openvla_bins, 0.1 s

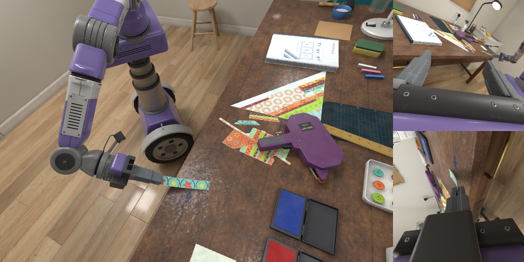R -109 132 568, 92 29 26, -38 52 77, 1. L 59 -758 996, 40 75 -53, -89 16 -43, 94. Camera 564, -10 -60 -80

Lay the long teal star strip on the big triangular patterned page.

131 117 118 127 124 127 0 128 128 128 128 128 128 255
